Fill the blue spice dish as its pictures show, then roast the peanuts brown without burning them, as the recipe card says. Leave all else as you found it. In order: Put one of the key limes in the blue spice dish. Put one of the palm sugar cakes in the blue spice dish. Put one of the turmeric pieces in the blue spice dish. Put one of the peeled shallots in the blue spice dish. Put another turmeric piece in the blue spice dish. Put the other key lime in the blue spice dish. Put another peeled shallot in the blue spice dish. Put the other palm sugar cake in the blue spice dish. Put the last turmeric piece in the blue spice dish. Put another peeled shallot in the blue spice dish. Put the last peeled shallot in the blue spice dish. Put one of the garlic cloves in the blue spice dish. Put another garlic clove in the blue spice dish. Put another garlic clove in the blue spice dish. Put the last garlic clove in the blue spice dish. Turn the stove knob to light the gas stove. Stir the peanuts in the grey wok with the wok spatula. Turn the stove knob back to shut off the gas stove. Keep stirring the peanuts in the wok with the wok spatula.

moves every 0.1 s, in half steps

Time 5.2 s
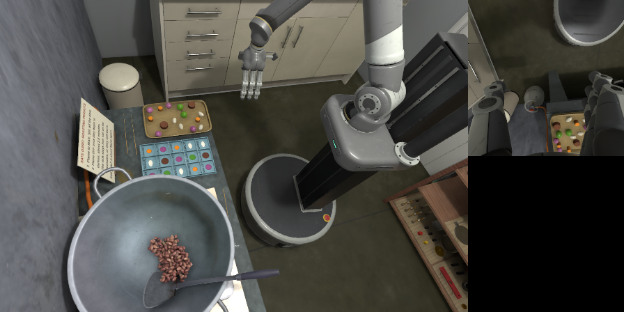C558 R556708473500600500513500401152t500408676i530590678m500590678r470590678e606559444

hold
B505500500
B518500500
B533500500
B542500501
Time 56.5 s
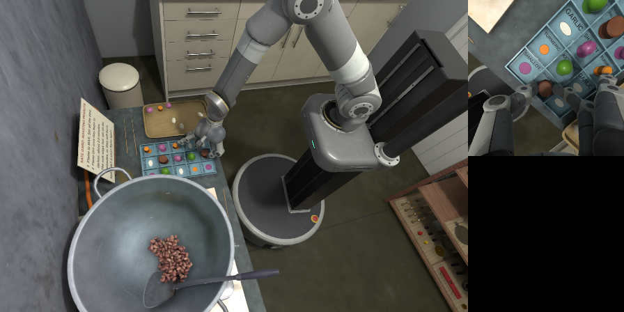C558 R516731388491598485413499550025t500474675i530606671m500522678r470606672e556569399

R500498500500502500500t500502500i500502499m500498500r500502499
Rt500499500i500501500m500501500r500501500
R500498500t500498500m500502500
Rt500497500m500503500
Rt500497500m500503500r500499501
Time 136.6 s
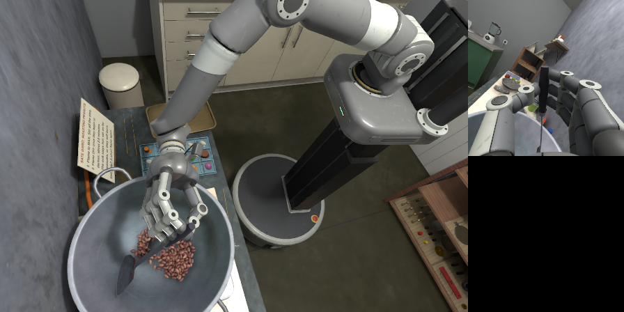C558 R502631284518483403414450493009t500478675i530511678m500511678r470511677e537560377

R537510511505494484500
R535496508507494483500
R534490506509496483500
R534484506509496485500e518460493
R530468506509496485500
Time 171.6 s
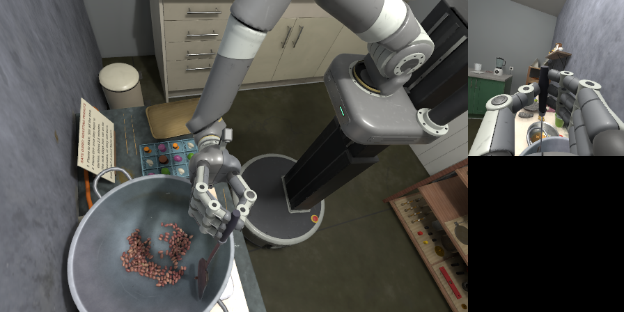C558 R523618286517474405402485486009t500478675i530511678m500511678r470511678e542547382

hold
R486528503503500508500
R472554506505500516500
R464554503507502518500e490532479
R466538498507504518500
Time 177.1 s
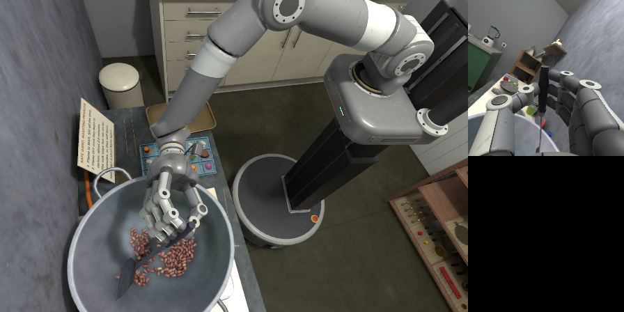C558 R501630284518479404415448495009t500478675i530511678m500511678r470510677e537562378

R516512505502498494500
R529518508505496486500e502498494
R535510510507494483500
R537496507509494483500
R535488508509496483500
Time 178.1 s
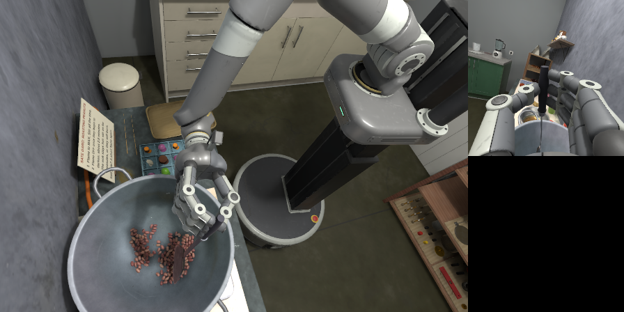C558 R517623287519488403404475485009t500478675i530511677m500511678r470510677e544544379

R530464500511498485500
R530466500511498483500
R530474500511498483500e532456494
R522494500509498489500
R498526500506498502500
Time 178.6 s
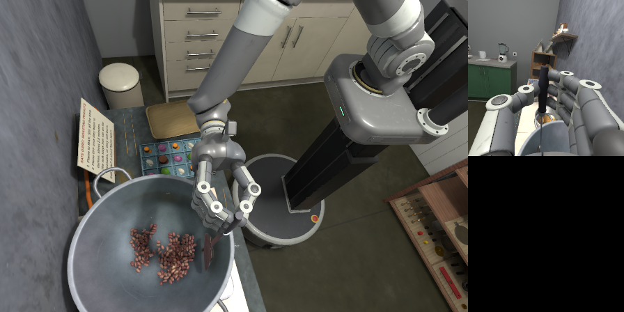C558 R525616287519496402402490482009t500478675i530511677m500511678r470510677e552532378

R476552500501500512500
R464552501499500518500
R466538500499500520500
R468526498499500520500
R468522498499500518500
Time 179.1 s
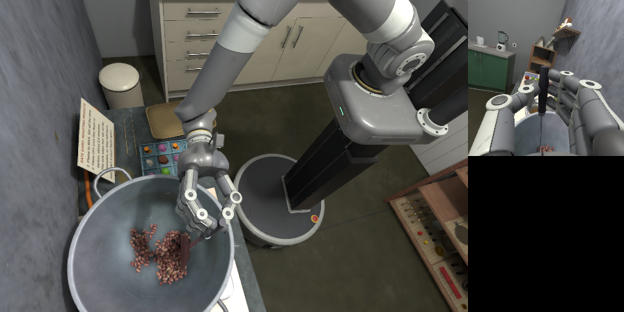C558 R516628287520499402405475481009t500478675i530511677m500511678r470510677e546542375

R466520500501502518500
R466514500501502520500
R468498500503502518500e503500488
R470484500505500516500i500484493m500481490r500487494e513484487
R474476502511500515500
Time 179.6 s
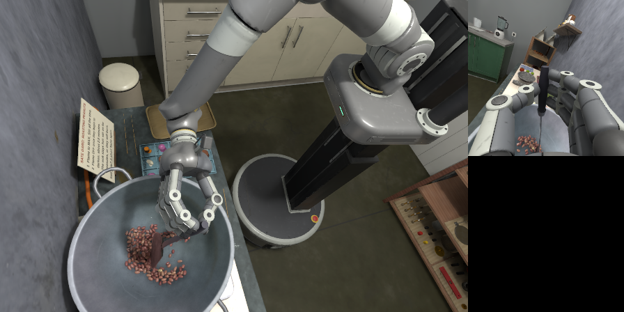C558 R507629287519504402410461481009t500478675i530511677m500511678r470510677e546544373

R476478504517500515500
R474482506521500515500
R472490506521500515500
R473502508519498515500
R481512509515498511500
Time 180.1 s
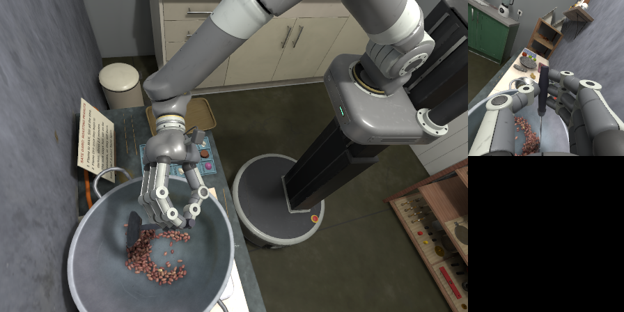C558 R500627289519524405416453472009t500478675i530511677m500511677r470510677e552537369

R504524504506502498500
R528530496497504486500
R539520491495504482500
R540504493493504482500
R538494497493504482500
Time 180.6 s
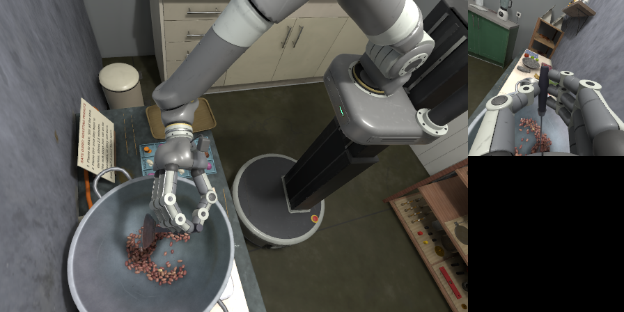C558 R506632288519521404411462474009t500478675i530511677m500511677r470510677e551538369

R536490499495502482500
R536482497493502482500
R532476498489502483500e501494510
R524464498483500485500
R518460501479500489500
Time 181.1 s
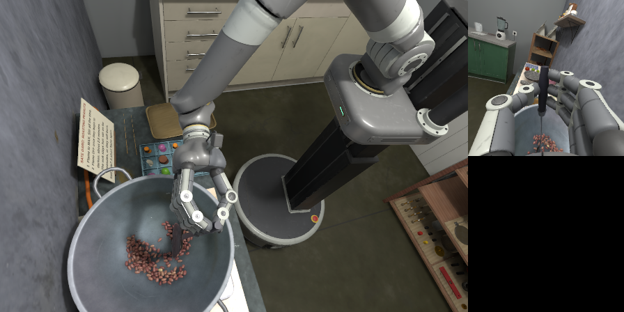C558 R515626287519508402405475480009t500478675i530511677m500511677r470510677e551536373

R518468501475500490500
R520480501473498490500
R518486501473498488500
R518486501473498488500
R520492501473498490500
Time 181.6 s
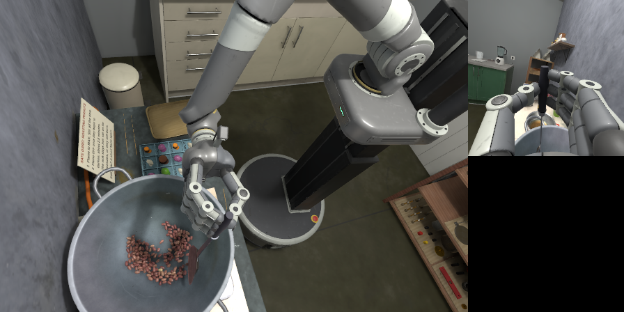C558 R520619287519483403403481484009t500478675i530511677m500511677r470510677e544543380

R518496499477498492500
R510500499488498495500
R502500500
R500498500498500500500
hold
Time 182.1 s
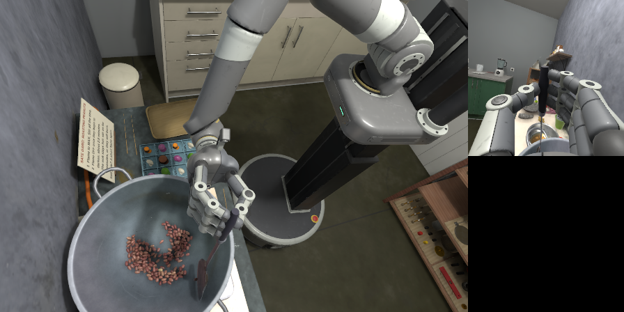C558 R523618287519472406403483485009t500478675i530511677m500511677r470510677e541549383

hold
R500500500
Rt500528487i500485494
R500502500
R490524499502504506500e497510486
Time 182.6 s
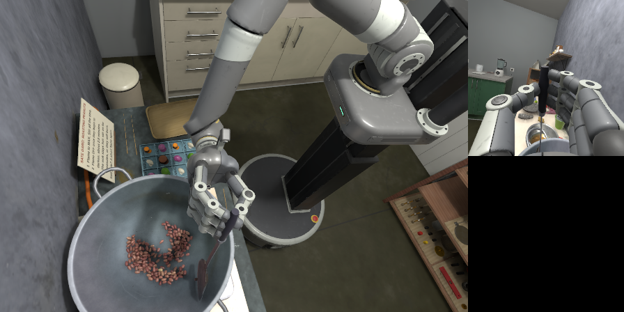C558 R523618287519472406403483485009t500478675i530511678m500511677r470510677e541549383

R476548496507508514500e494522476
R470550496507506518500e494524478
R468538498507504518500
R466526500509506517500
R466518500509506519500
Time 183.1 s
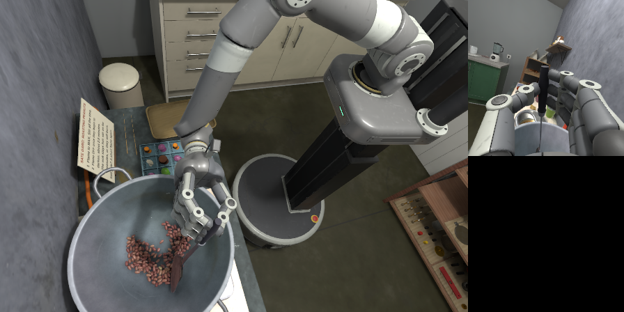C558 R514630286517481403405470489009t500478675i530511678m500511677r470510677e540554377

R466510498507504520500
R466504498507504518500
R470488500509502515500
R474470502511502515500
R472470502513502517500
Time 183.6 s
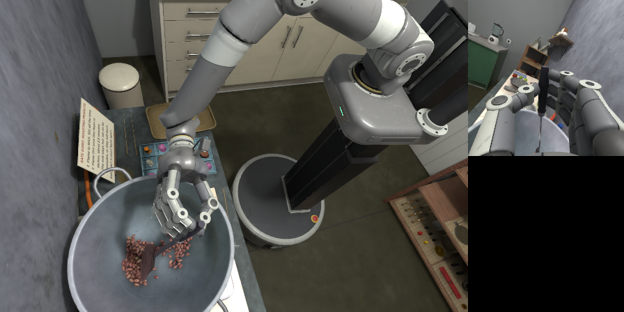C558 R506629286517492402411456488009t500478675i530511678m500511677r470510677e542550375

R468484502513502517500
R466502500513502517500
R468518502513502515500
R492524503508500503500e501506484
R522526500501500492500
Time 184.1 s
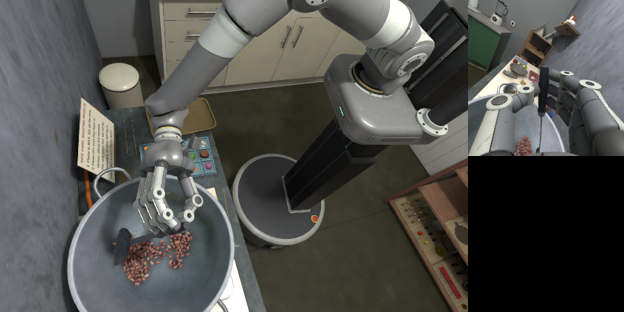C558 R498630287517505402417447483009t500478675i530511678m500511677r470510677e544548371

R536518499501502484500
R538506501501502482500
R538496501499500482500
R536492501499498482500
R534488500501498482500
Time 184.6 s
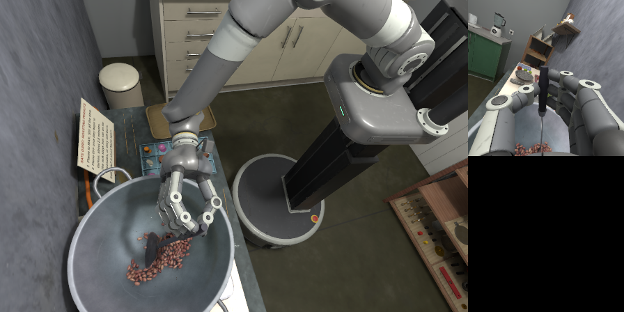C558 R509632287517502401409462484009t500478675i530511678m500511677r470511677e545546372

R534484500501498482500
R532468500505500484500
R524450500509500485500e538442497
R522450500513500487500
R524462500519500489500
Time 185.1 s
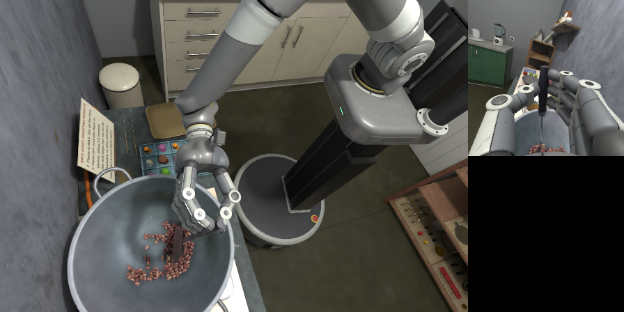C558 R516623287517506402404477482009t500478675i530511678m500511677r470511677e553533372

R524470500521500486500
R522468500519500487500
R522474500519502489500
R520484501517502491500
R504516500510500499500
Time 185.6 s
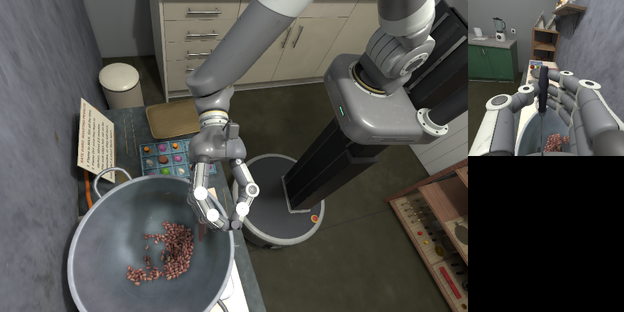C558 R523616287517522404402492481009t500478675i530511678m500511677r470511677e565520371

R480552501499496510500
R464560501493496517500
R462546501491496519500
R468530502493496519500
R468522502493496519500e477534490
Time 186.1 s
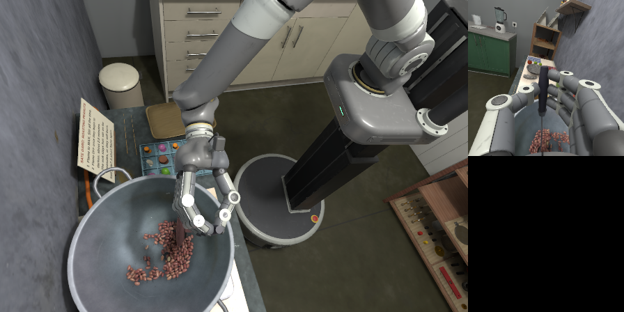C558 R515628287518521404405477478009t500478675i530511678m500511677r470511677e555532369

R464518503493498519500
R466514500491498519500
R474494502487500515500
R482472501481500511500
R486474497477500510500
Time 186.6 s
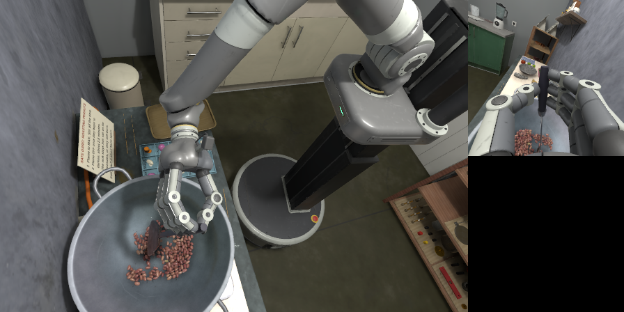C558 R507628287517512402410461480009t500478675i530511678m500511677r470510677e550539370

R484492495473500510500
R482504495471500508500
R479506493471502508500
R481512491471502510500
R485520489475502510500m500481491r500487495
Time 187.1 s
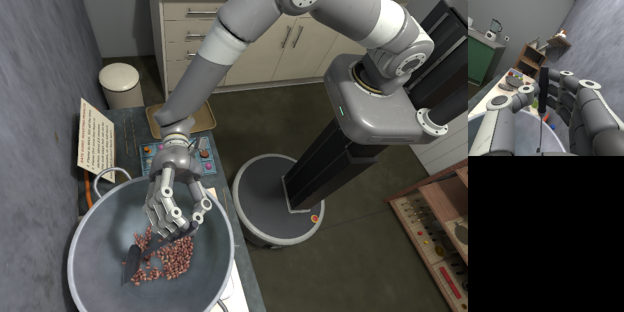C558 R502628285517487402414449492009t500478675i530511678m500511677r470510677e540554376

R489516493482502505500
hold
hold
R502500500
hold
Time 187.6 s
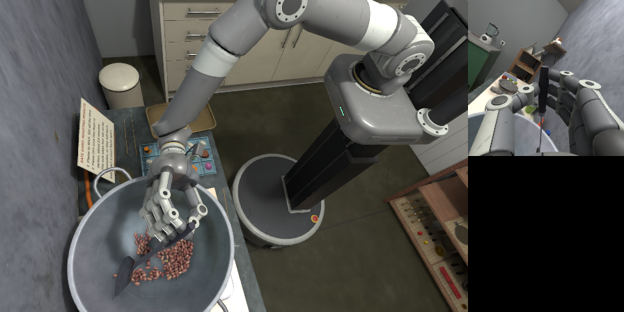C558 R501630284516480403415447497009t500478675i530511678m500511677r470510677e537561377

R500500500
hold
hold
R510508503502498496500
R525518506505496490500
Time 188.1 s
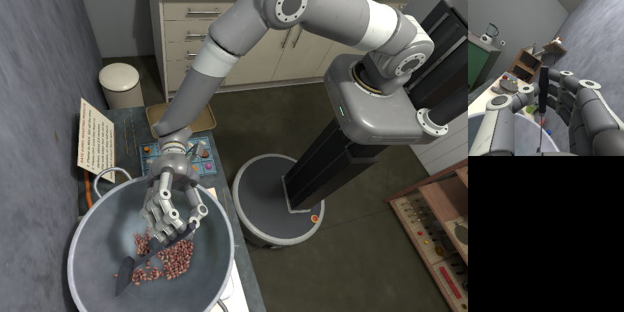C558 R502631284517480403414449496009t500478675i530511678m500511678r470510677e537561377

R533514508507496485500
R535502508507496483500e510476495
R535492508507496483500
R534488504509496483500
R532476504509496483500
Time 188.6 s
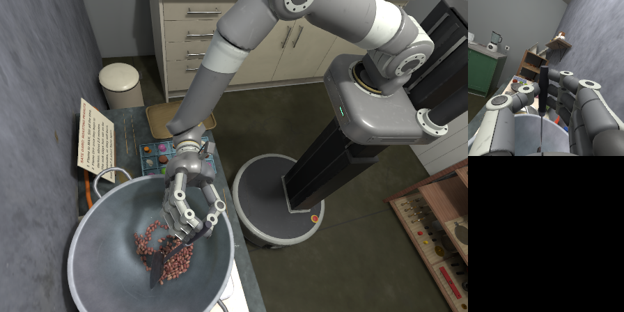C558 R511631286517485403408463490009t500478675i530511678m500511678r470511677e540555377

R530462504507496485500
R528454502507496487500
R526454502509498485500
R528460502511498483500
R528464500511498485500
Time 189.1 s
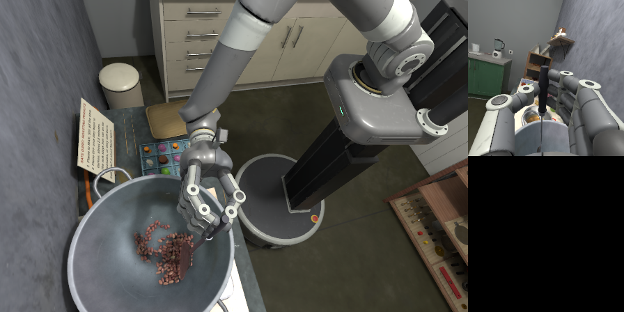C558 R519621287517491402403479485009t500478675i530511678m500511678r470511678e547539378

R528474500511498485500
R526490500511498485500e525468490
R506518500508498495500
R480544497503500512500
R464552501499500520500
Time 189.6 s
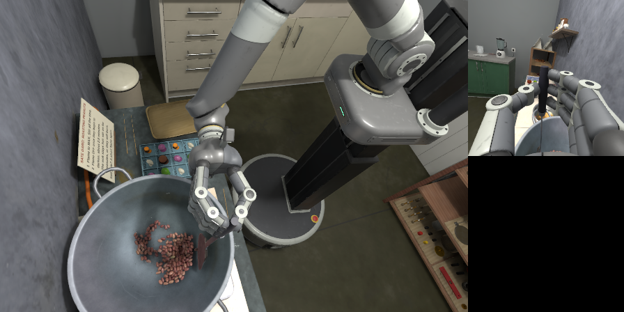C558 R522622286517498402403485483009t500478675i530511678m500511678r470510678e550536376

R462542501499500520500
R464530501499500520500
R464524501500500522500
R462516501502502522500
R462508501503502520500
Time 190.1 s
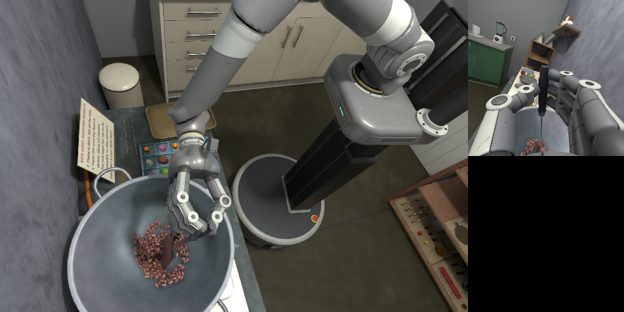C558 R511631286518501402408466483009t500478675i530511678m500511678r470510677e545544374

R468490502509502517500
R476470504515500515500e531456482
R478468506521500513500
R476480506525500512500
R473496508525498512500
